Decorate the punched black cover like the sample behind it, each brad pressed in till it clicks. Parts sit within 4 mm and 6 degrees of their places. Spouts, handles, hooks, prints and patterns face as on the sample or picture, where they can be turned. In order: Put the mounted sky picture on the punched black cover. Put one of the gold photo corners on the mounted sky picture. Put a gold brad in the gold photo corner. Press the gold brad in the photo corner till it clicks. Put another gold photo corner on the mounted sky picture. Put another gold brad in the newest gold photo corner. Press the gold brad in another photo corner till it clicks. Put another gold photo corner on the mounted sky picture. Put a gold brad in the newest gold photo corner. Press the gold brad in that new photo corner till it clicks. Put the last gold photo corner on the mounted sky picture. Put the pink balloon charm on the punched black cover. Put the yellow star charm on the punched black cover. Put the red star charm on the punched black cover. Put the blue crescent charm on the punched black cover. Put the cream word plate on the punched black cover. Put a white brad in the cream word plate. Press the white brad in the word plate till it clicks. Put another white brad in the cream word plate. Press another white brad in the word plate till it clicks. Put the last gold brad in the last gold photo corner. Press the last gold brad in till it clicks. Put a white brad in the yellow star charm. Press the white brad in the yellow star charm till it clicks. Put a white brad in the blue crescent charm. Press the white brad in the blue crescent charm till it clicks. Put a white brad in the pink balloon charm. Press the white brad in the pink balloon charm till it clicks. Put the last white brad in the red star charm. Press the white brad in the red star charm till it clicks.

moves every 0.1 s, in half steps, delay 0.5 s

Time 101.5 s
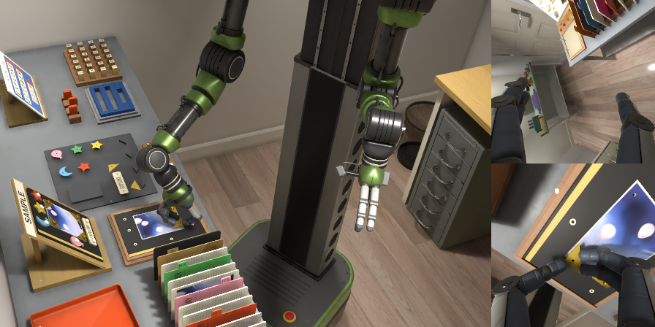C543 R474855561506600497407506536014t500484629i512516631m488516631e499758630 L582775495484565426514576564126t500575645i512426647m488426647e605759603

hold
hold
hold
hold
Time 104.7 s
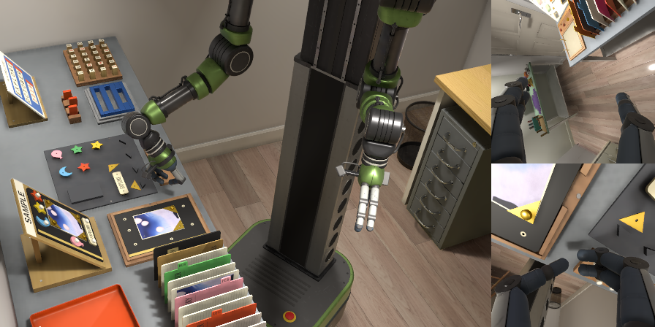C543 R461851602513598515414504550011t500485630i512514630m488514630e505761644 L582775495483565426514576564126t500575645i512426647m488426647e605759603

R500522509
R502512504
hold
hold
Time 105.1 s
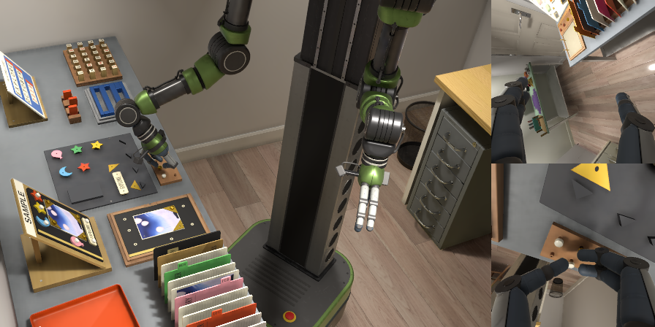C543 R456853620518596522417503556011t500485630i512514630m488514630e503761645 L582775495483565426514576564126t500575645i512426647m488426647e605759603

hold
hold
hold
hold
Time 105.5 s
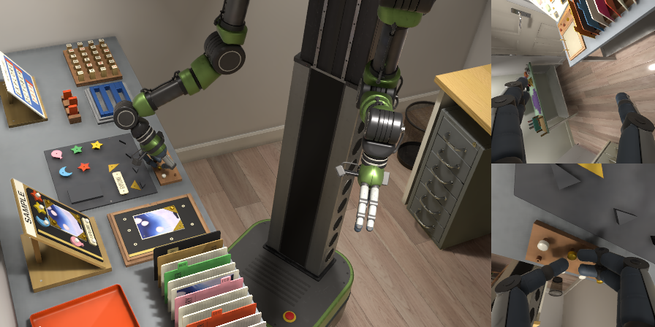C543 R455857623518595524417502556011t500485630i512514630m488514630e500761645 L582775495484565426514576564126t500575645i512426647m488426647e605759603

hold
R499500498t500505500i500495500m500495500
R497500499
Rt500505500i500495500m500495500
Rt500501500i500499500m500495500
Rt500499500m500495500
Rt500501499i500499499m500500499
Rt500504498i500497498m500500499
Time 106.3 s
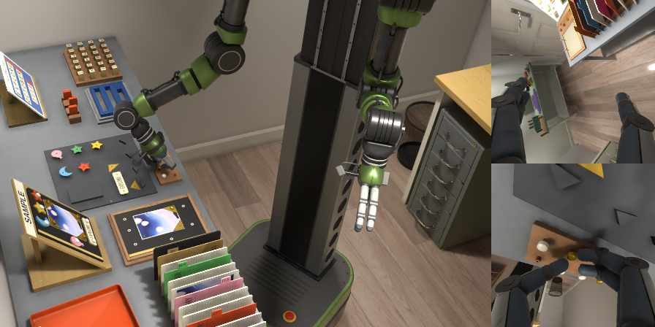C543 R455857623518595524417502556010t500486630i512513630m488513631e500761645 L582775495484565426514576564126t500575645i512426647m488426647e605759603

Rm500500499
R500496500i500496498
R500494500
R501492502
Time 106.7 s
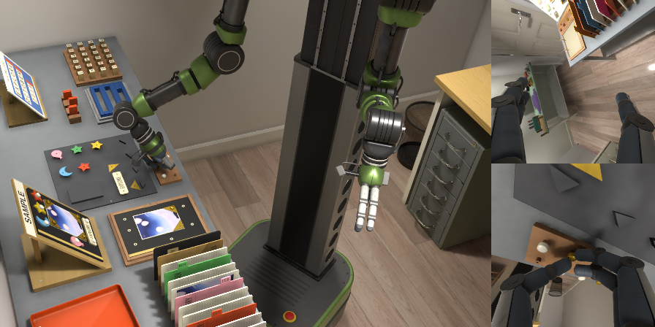C543 R454857623518595524417502556002t500489630i512510631m488507631e499760645 L582775495484565426514576564126t500575645i512426647m488426647e605759603

Rt500502499i500497498m500501500
R503494501
hold
hold
